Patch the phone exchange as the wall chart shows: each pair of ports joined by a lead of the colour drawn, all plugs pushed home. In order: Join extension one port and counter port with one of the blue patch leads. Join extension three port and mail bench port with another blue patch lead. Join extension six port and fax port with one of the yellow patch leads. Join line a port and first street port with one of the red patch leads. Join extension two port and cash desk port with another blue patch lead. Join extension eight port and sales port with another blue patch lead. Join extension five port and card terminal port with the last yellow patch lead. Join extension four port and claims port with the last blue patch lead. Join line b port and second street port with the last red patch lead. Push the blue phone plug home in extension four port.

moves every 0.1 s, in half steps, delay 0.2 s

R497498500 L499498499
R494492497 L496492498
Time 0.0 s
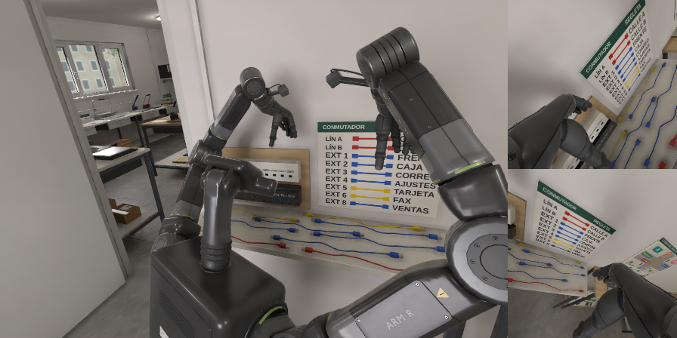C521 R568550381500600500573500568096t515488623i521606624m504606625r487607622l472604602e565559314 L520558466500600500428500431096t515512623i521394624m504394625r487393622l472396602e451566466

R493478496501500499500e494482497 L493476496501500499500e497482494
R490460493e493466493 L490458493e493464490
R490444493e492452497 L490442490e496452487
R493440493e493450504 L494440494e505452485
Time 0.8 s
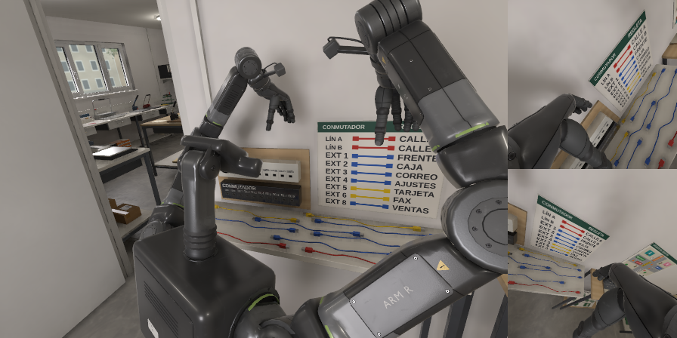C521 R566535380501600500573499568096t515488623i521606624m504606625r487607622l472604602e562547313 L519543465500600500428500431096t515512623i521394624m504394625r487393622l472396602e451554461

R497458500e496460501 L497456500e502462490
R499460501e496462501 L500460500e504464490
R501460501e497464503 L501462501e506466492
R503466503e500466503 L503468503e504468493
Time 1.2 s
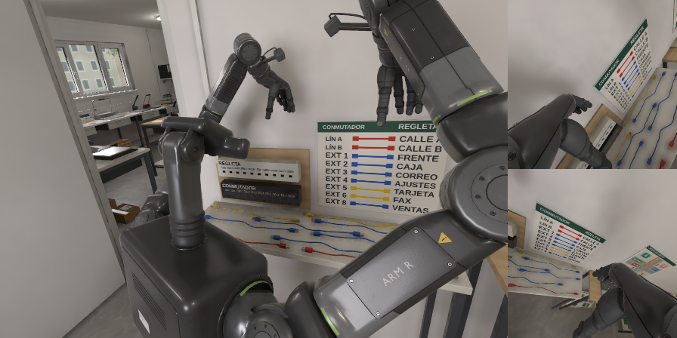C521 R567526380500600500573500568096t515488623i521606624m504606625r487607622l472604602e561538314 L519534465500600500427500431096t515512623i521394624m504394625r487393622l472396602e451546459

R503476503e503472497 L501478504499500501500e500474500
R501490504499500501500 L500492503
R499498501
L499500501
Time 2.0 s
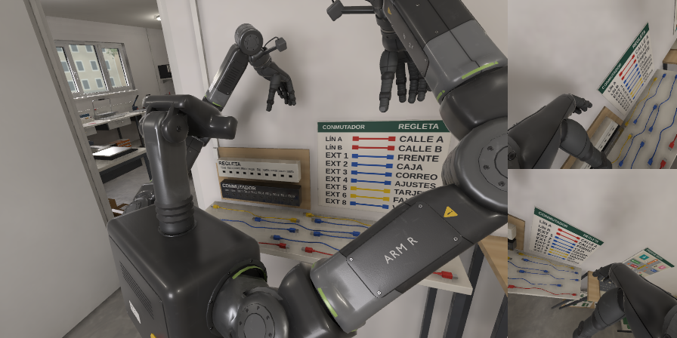C521 R568521382500600500573501568096t515488623i521606624m504606625r487607622l472604602e561531314 L520529466499600499427499431096t515512623i521394624m504394625r487393622l472396602e452539458

B496506517
B493512534
B489518550
B486523561
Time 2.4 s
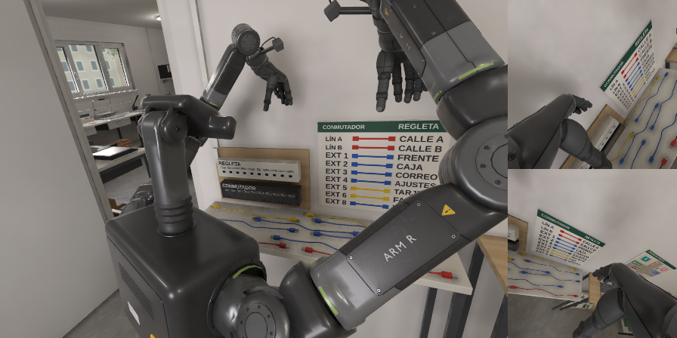C521 R567521383499600500572501570096t515488623i521606624m504606625r487607622l472604602e561531316 L518529467499600500429499430096t515512623i521394624m504394625r487393622l472396602e449539458

B484526569
B484527571
B484526570
B486523563
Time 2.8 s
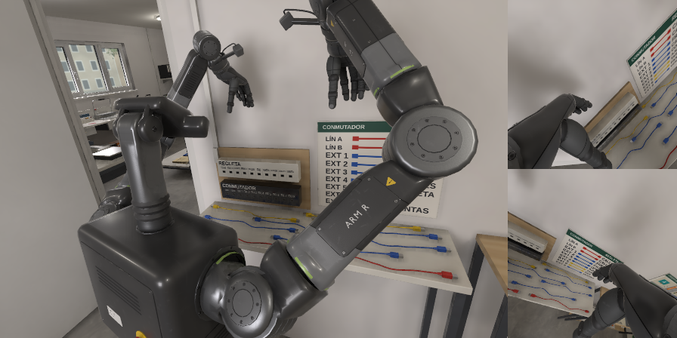C521 R545521407500600499557500582096t515488623i521606624m504606625r487607622l472604602e555531337 L481529480500600499443499418096t515512623i521394624m504394625r487393622l472396602e421539458

B488519553
B492513537
B496507520
hold
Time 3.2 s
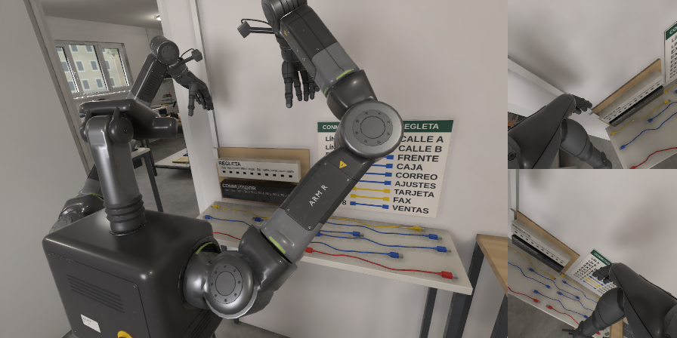C521 R526521423500600499544500590096t515488623i521606624m504606625r487607622l472604602e544531358 L451529485500600499457500410096t515512623i521394624m504394625r487393622l472396602e391539453

hold
hold
hold
hold
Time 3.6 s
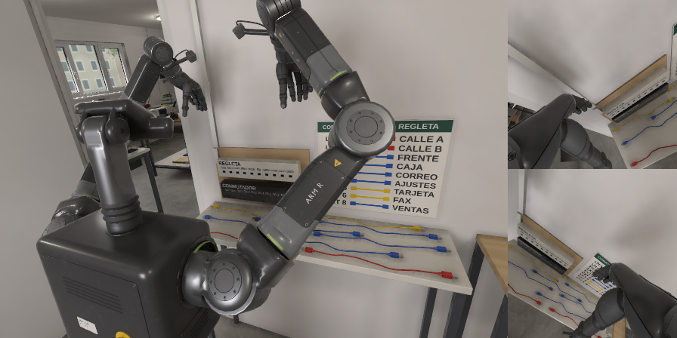C521 R523521426500600500541501591096t515488623i521606624m504606625r487607622l472604602e542531362 L446529486500600499460499408096t515512623i521394624m504394625r487393622l472396602e385539452

hold
hold
hold
hold
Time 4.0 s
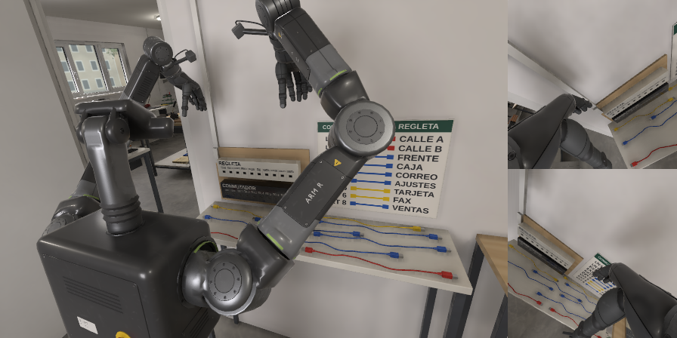C521 R522521426500600500540500591096t515488623i521606624m504606625r487607622l472604602e542531362 L445529486500600499460499408096t515512623i521394624m504394625r487393622l472396602e385539452

Lm500502500
Li498500500m500519499r500511501l500502501
Li496500500m500544485r500542494l502524507
Li495500500m502555462r502564467l506554496
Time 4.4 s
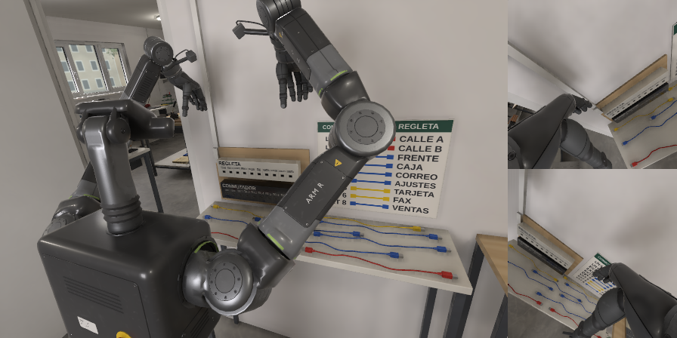C521 R522521426500600500541500591096t515488623i521606624m504606625r487607622l472604602e542531362 L445529486500600499460499408096t515512623i521394624m504395625r487393622l472396602e385539452

Lm502542456r503552448l507562468
Li498500500m502518468r502525456l504538454
Lr501504479l502512463
Lm500501494r500500495l500500484
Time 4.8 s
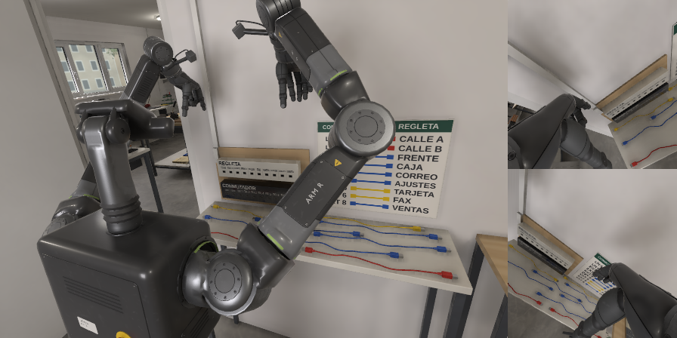C521 R522521426500600500541500591096t515488623i521606624m504606625r487607622l472604602e542531362 L445529486500600499460499408072t515512623i516396624m506455585r490460581l478459587e385539452

Lm500500496r500499495l501500494
Rm500498500
Ri498500500m500481499r500489501l500498501 Lm500500498r500500498
Ri496500500m500456485r500458494l502476507 Lr500500499
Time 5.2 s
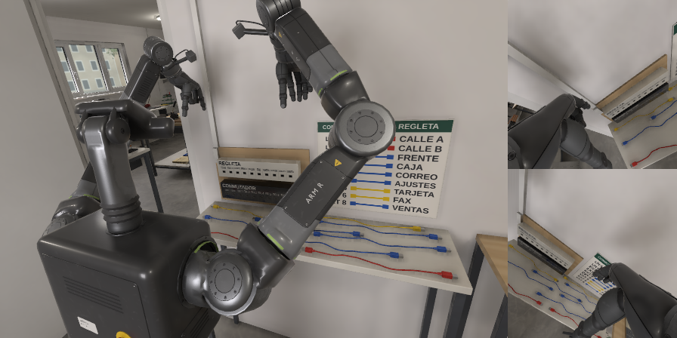C521 R522521426500600500541500591096t515488623i521606624m504606625r487607622l472604602e542531362 L445529486500600499460499408072t515512623i516395624m506456575r490460568l479462560e385539452

Ri495500500m502445462r502436467l506446496
Rm502458456r503448447l507438468
Ri498500500m502482468r502476456l504462454
Rl502488463
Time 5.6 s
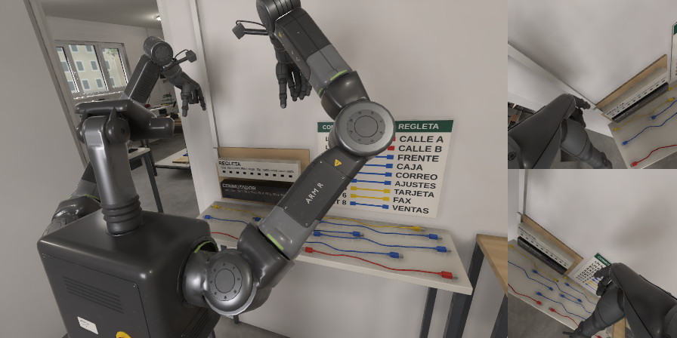C521 R522521426500600500541500591081t515488623i517606624m504562610r488564614l474578609e542531362 L445529486500600499460499408072t515512623i516395624m506456574r490460567l479461559e385539452

Rm500499494l500500484
Rm500500496r500501495l501500494
R496498498r500500498l501500498
R494500500503498503500m500500498r500500498
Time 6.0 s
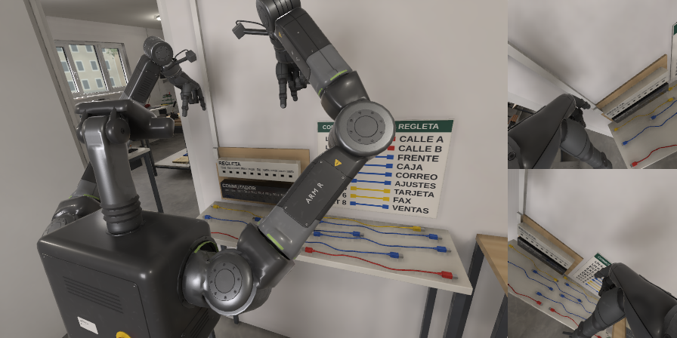C521 R522521426500600500541500591072t515488623i516605624m506544577r490540570l478538562e542531362 L445529486500600499460499408072t515512623i516395624m506456574r490460567l479461559e385539452

R489502505504498507500r500500498
R484504510505496511500r500500498
R476504515508494517500
R470504518511492523500e513514499
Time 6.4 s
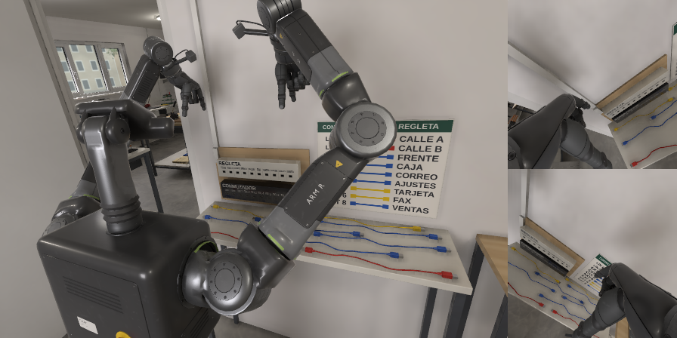C521 R521521427498600501540500592072t515488623i516605624m506544574r490540567l479539560e543532362 L445529486500600499460499408072t515512623i516395624m506456574r490460567l479461559e385539452

R464504520512490530500e516518496
R456504520513490537500e518522496
R450502517514490544500e523530498
R442494514514490553500e524532499
